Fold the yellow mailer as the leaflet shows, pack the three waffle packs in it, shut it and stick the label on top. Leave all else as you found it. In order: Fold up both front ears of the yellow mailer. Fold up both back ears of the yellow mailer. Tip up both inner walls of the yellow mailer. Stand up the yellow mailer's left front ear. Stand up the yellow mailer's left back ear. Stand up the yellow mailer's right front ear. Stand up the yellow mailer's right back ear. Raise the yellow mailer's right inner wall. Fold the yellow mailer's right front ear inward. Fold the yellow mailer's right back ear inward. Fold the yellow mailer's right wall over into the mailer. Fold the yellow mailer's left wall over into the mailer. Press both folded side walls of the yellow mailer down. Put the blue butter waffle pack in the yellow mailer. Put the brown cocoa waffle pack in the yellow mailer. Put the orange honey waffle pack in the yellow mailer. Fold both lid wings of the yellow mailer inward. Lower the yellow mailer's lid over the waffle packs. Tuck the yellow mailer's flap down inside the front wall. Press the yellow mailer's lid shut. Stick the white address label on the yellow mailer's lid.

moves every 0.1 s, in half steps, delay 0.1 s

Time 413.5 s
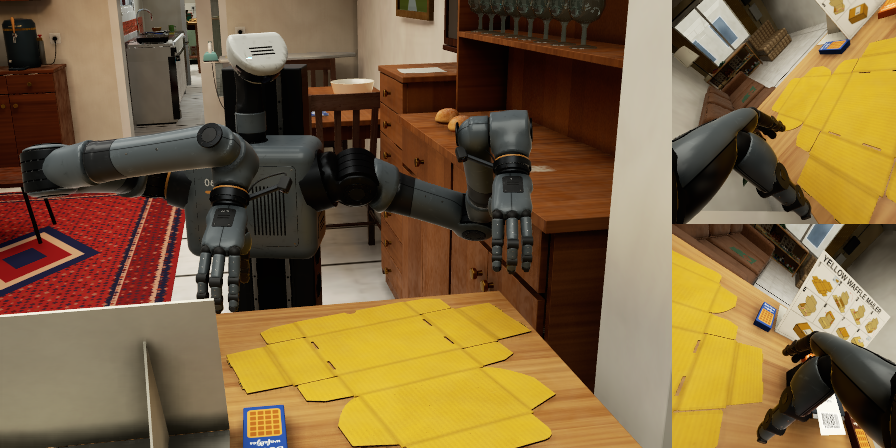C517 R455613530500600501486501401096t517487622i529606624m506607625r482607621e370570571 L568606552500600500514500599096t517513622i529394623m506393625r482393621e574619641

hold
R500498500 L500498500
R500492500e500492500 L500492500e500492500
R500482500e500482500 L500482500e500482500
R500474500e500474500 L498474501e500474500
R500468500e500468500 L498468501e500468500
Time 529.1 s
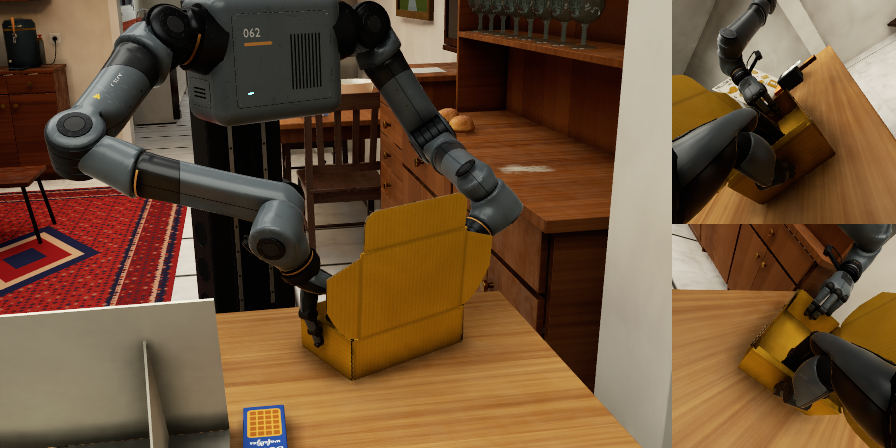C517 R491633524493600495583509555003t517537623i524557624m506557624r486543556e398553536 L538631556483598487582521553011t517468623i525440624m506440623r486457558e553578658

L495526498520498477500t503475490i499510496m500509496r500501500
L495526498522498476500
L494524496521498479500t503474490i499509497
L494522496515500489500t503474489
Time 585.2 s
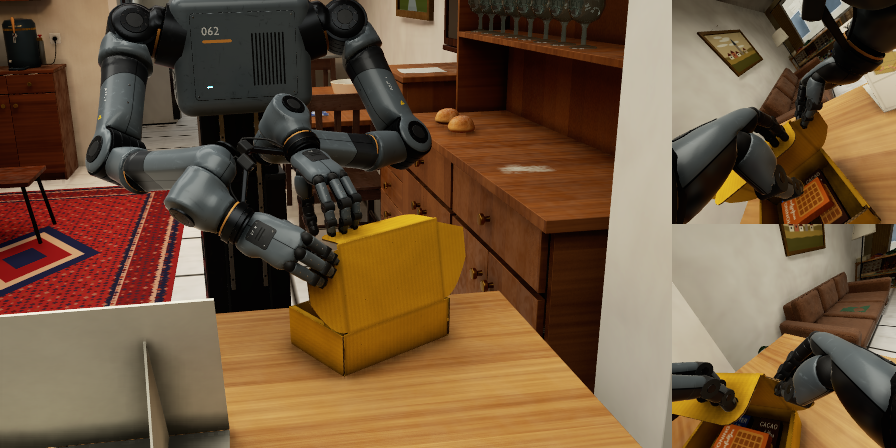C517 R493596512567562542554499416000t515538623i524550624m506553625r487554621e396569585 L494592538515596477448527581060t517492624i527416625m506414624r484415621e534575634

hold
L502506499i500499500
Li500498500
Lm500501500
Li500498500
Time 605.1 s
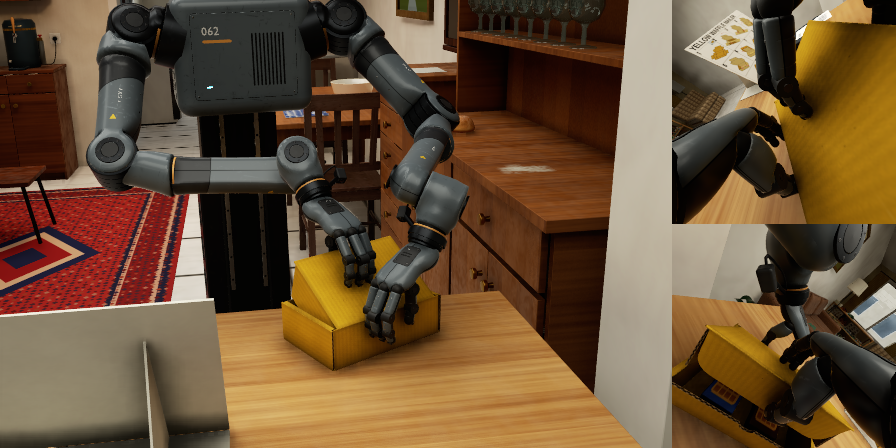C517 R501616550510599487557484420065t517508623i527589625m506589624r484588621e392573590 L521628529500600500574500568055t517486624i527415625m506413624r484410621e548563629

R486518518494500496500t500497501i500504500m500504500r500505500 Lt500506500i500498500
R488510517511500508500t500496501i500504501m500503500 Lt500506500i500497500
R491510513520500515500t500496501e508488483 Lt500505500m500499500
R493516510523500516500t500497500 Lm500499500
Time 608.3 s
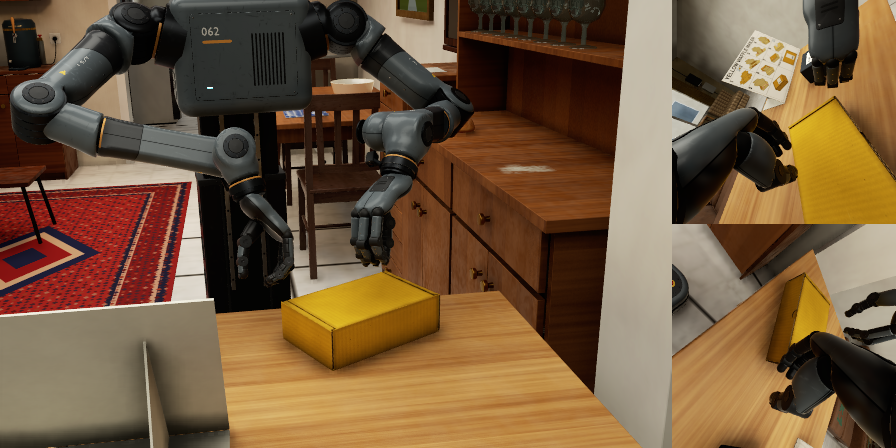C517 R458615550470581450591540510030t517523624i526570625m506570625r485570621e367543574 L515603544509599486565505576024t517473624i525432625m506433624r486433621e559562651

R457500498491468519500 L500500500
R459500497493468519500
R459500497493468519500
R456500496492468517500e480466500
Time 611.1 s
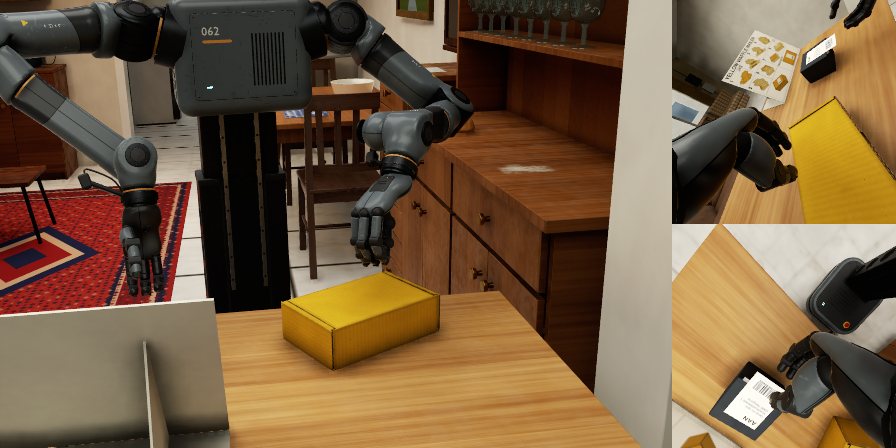C517 R411615544521550416488587548030t517523624i526570625m506570625r485570621e341515587 L515603544509599486565505576024t517473624i525432625m506433624r486433621e559562651

R510544469m500499500r500496500
R510540464t501513498i499493499m500496499
R509524463t500501500i500499500m500499500
R508508465t500508498i500496499m500496499
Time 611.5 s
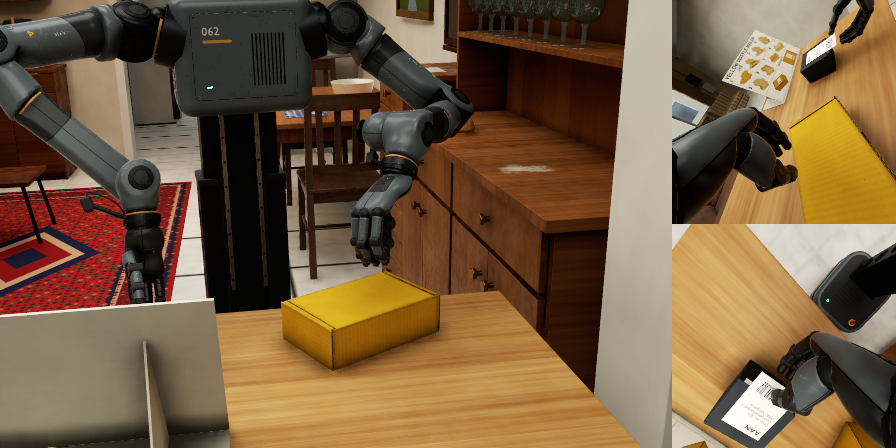C517 R413624535521550416488587548019t517530623i525566624m506567624r486566621e346520583 L515603544509599486565505576024t517473624i525432625m506433624r486433621e559562651

R506500480t499496501i500501501m500500501
hold
Rm500501500
Rt500501501i500497500m500497500r500497500
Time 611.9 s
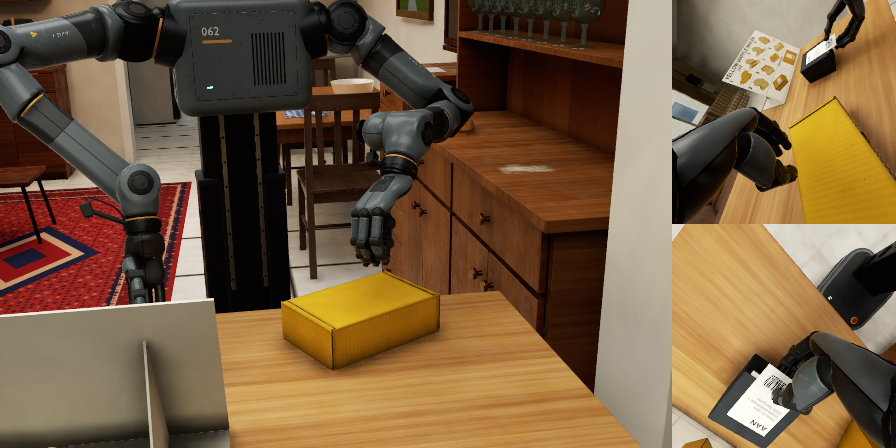C517 R414624534521550416488587549022t516528624i525567625m506566625r486566621e347520582 L515603544509599486565505576024t517473624i525432625m506433624r486433621e559562651

Rt500505500i499494500m500494500r500495500
Rt500506500i499494500m500495500r500495500
Rt500506500i499494500m500494500r500495500
Rt500505500i499493500m500494500r500495500
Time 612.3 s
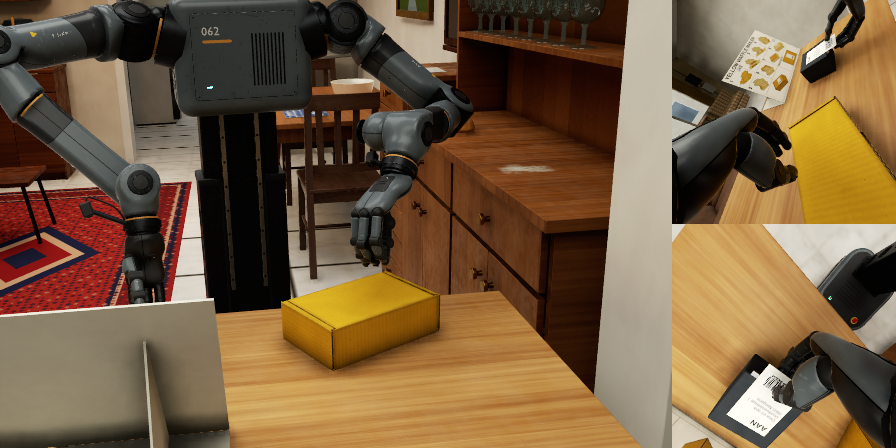C517 R414624534521550416488587549010t516534624i525560625m506560625r486561621e347520582 L515603544509599486565505576024t517473624i525432625m506433624r486433621e559562651

Rt500505500i499493500m500494500r500495500
Rt500506499i499493499m500494499r500494500
Rt500505499m500495499r500494500
Rt501507498i500495498m500498499r501492500
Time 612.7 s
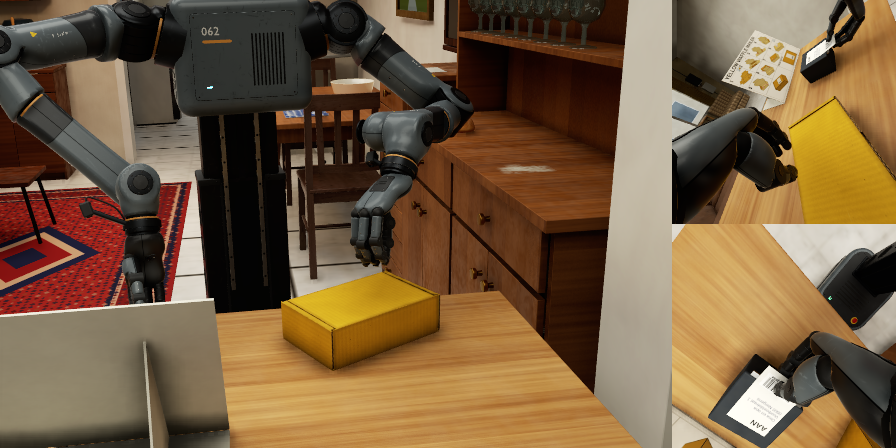C517 R414624534521550416488587548000t516538624i524553625m506553625r487553621e347520582 L515603544509599486565505576024t517473624i525432625m506433624r486433621e559562651

Rt503520492i499488495m500496497
R500500500t505531484i499482491m500492495
Rt505533482i498480490m500491495
Rm500491495
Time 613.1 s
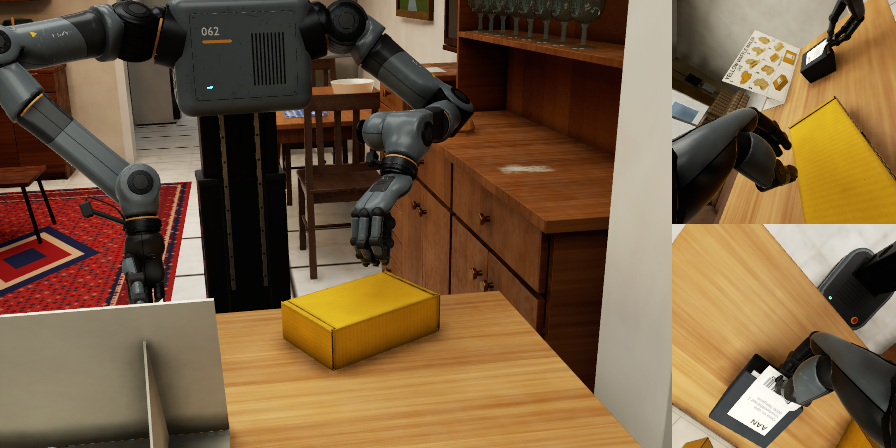C517 R414623533521550416488587548000t516541623i524552624m506553624r487548621e347520581 L515603544509599486565505576024t517473624i525432625m506433624r486433621e559562651

R499498503
R499484503t506531484m500490495
R499470503
R499460503e495468503
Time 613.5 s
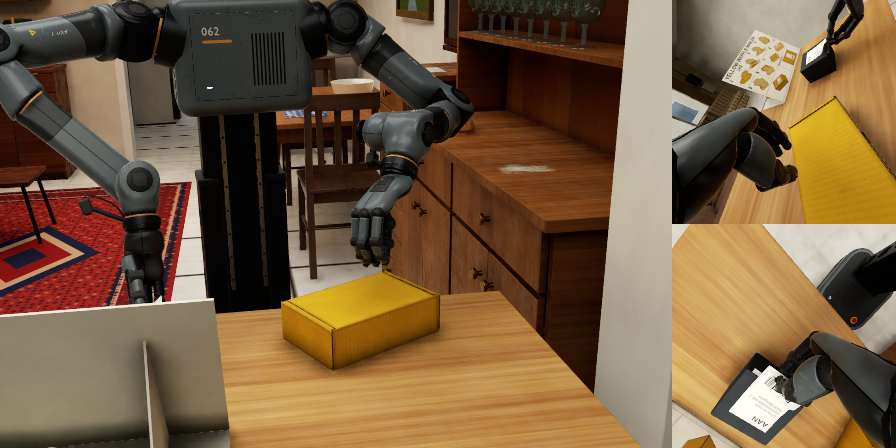C517 R414620533521550416488587549000t516542622i524552624m506553624r487548621e346518582 L515603544509599486565505576024t517473624i525432625m506433624r486433621e559562651

R501456502
R502448499
R501444497
R499442498
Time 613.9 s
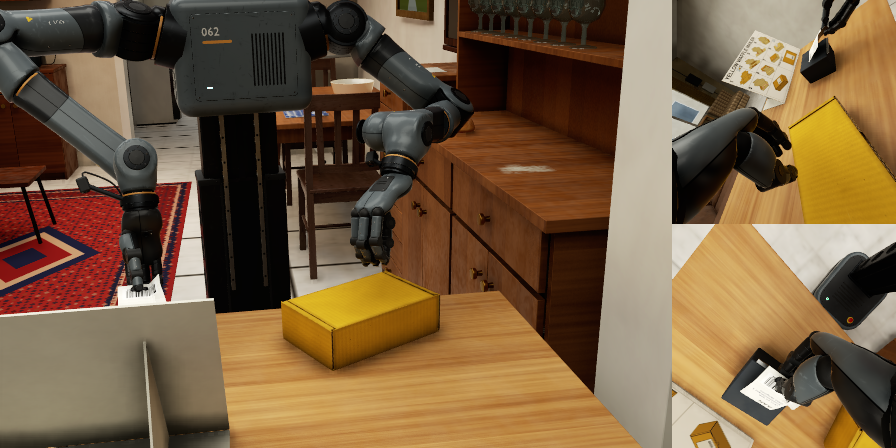C517 R414608534522550416488587549000t516542622i524552624m506553624r487548621e344511584 L515603544509599486565505576024t517473624i525432625m506433624r486433621e559562651

R500446500
R500466500
hold
hold
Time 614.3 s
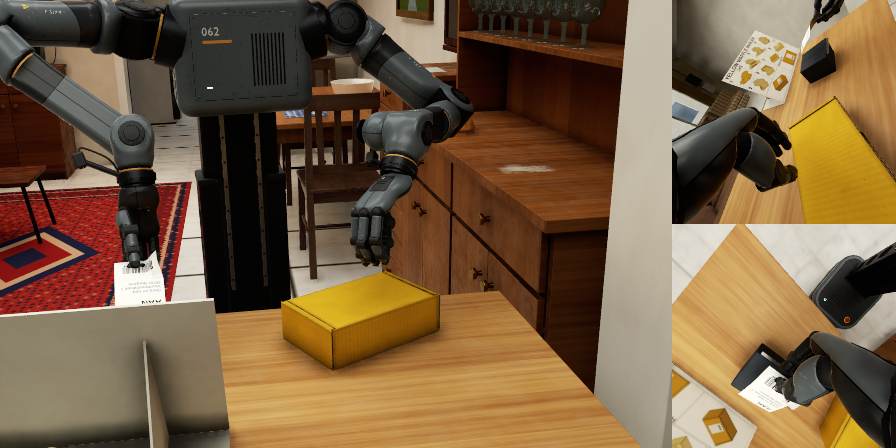C517 R414602534522550416488587549000t516542622i524552624m506553624r487548621e342506587 L515603544509599486565505576024t517473624i525432625m506433624r486433621e559562651

hold
hold
R532502507500496500500 L497502475
R563504512500494500500 L496504449
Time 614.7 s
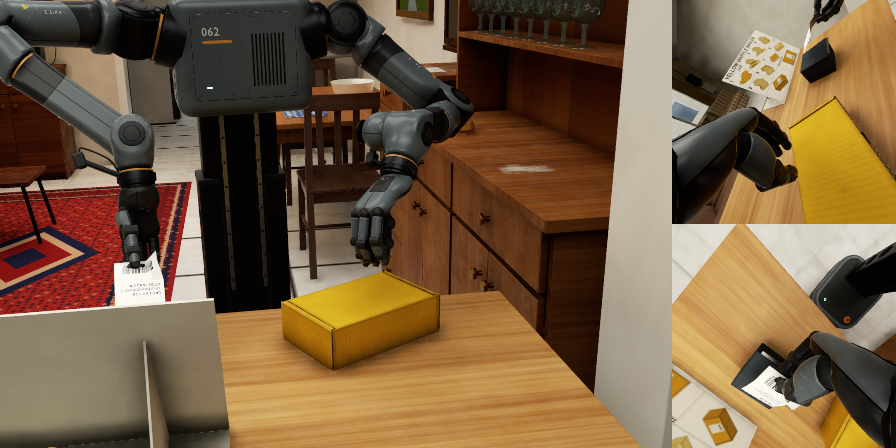C517 R418602535523550417487587548000t516542622i524552624m506553624r487548621e343507585 L515603540509599486565505576024t517473624i525432625m506433624r486433621e558562649

R586506515500492500500 L495504436
R598508516500490500500 L496506440
R604508520500488500500 L496502464
R603506522500488500500
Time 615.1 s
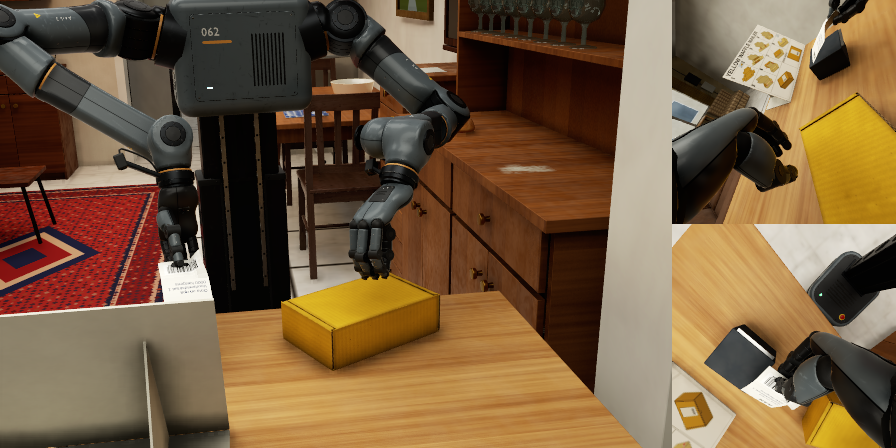C517 R439604538529550419483587547000t516542622i524552624m506553624r487548621e356514574 L514604530509599486565505576024t517473624i525432625m506433624r486433621e554562639

R603506522500488500500e584524452
R603506522500490500500e584520458
R604506520500490500500
R603508518500488500500
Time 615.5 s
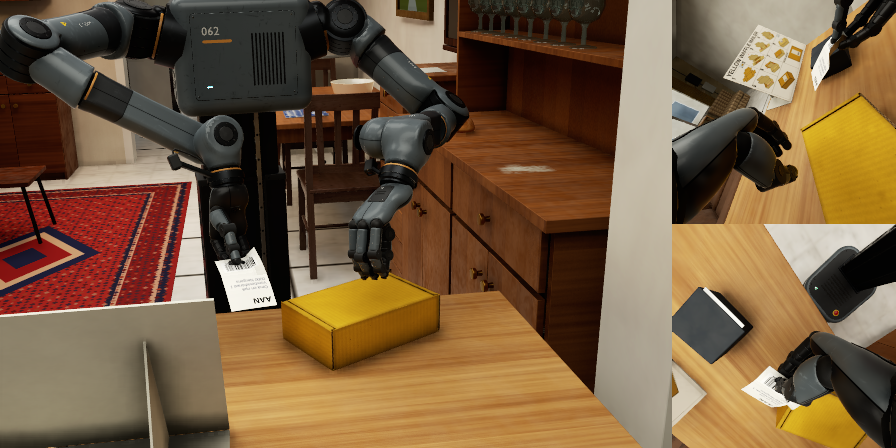C517 R459606542534550421480587546000t516542622i524552624m506553624r487548621e374519565 L514604531509599486565505576024t517473624i525432625m506433624r486433621e554562639

R603508518500488500500
R602506521500488500500
R603506522500488500500
R601506522500490500500
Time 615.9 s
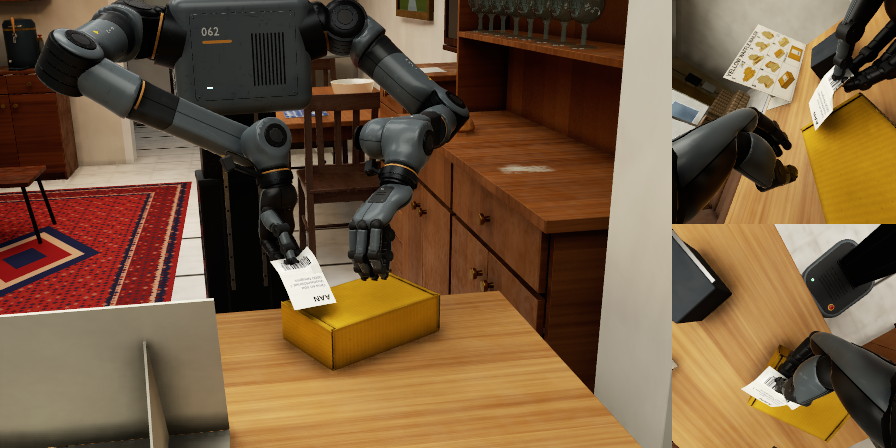C517 R485608547542550424475587544000t516542622i524552624m506553624r487548621e394524562 L514604531509599486565505576024t517473624i525432625m506433624r486433621e554562639

R590506518499490498500
R573504514501492497500
R540502510502494499500
hold
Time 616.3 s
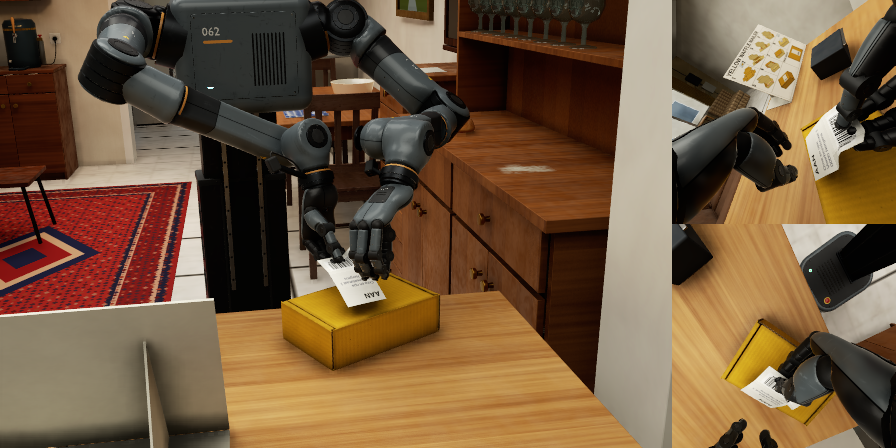C517 R498608550545550427474586543000t516542622i524552624m506553624r487548621e407527563 L514604531509599486565505576024t517473624i525432625m506433624r486433621e554562639

hold
hold
hold
R502500499
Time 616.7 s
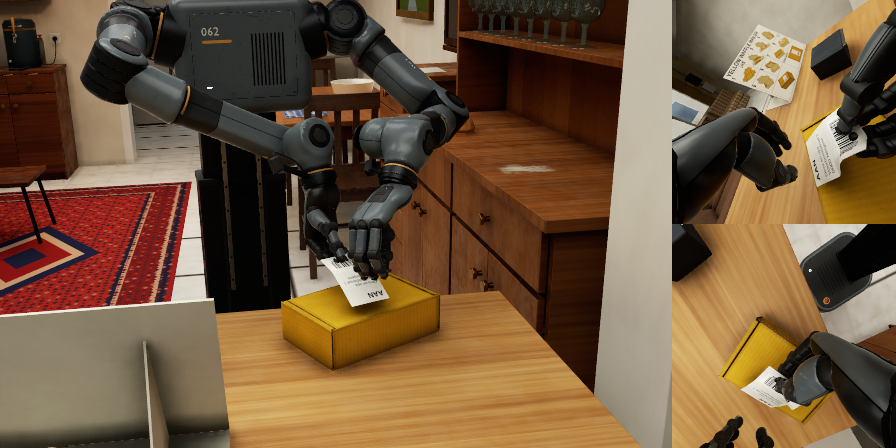C517 R498608550546550427474586543000t516542622i524552624m506553624r487548621e407527563 L514604530509599486565505576024t517473624i525432625m506433624r486433621e554562639

R499506498500496500500 L499506503
R492514497500490500500 L493514510500498500500
R490524498498488501500 L489524514
R494530501 L486534518
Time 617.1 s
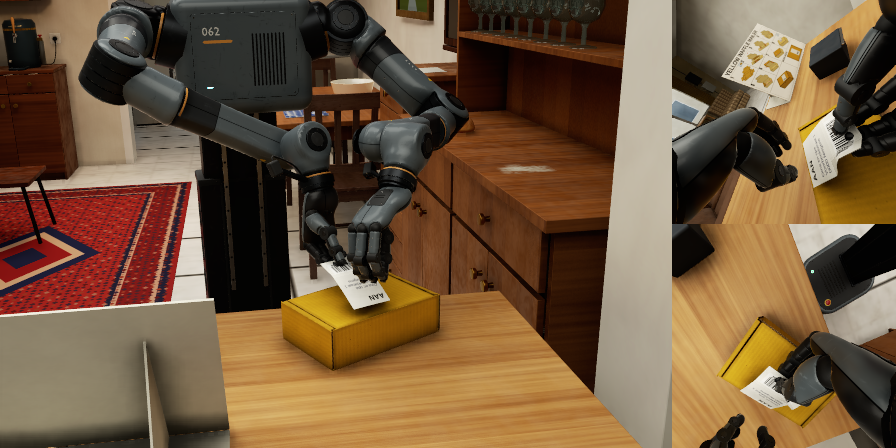C517 R497611549550550429471587541000t516542622i524552624m506553624r487548621e405528563 L513607532509599486564505576024t517473624i525432625m506433624r486433621e554563640

R497530504 L486544518
R499524503 L490552516
R499516503 L492546511
L494532507
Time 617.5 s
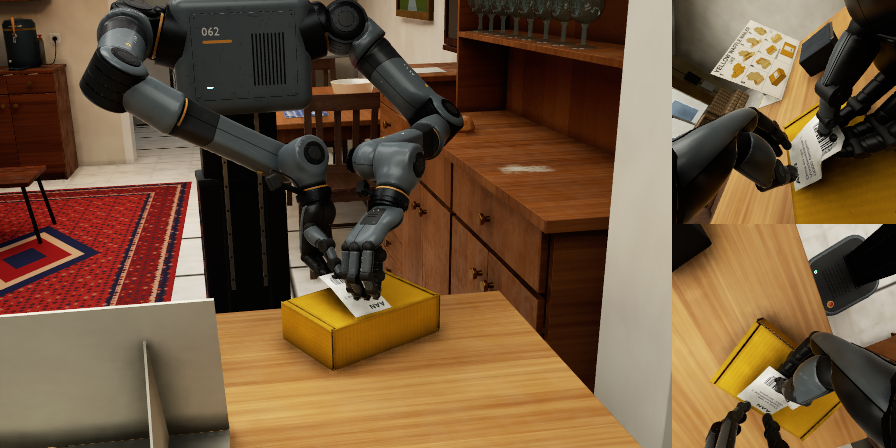C517 R497617550550550429471587540000t516542622i524552624m506553624r487548621e406531564 L510618535509599486564505576024t517473624i525432625m506433624r486433621e551567643

Rt506530485i498480490m500489494 L497522504
L498520501
L500516500
hold
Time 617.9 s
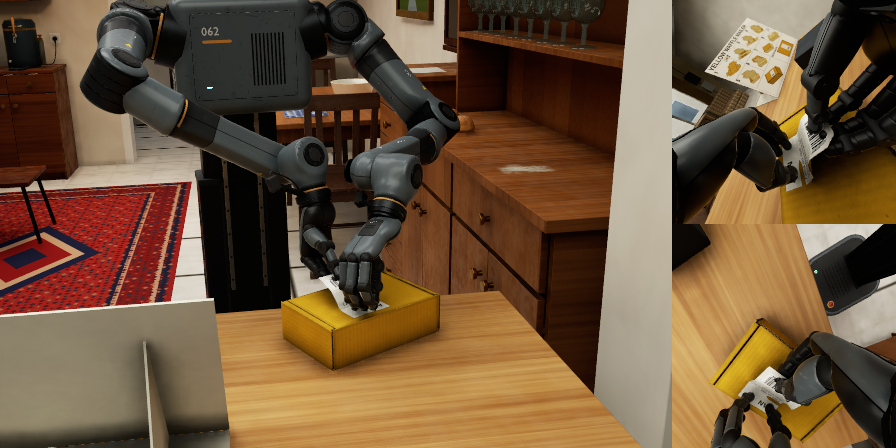C517 R496617550550550429471587540000t516542623i524552625m506553624r487548621e406531564 L510620535509599485564506576024t517474624i525433625m506433624r486433621e550568644

hold
Rt505523489i499484493m500492496 Li500500499
Rt502508497i500495498m500497499
Rt500499500i500501500m500501500r500501500
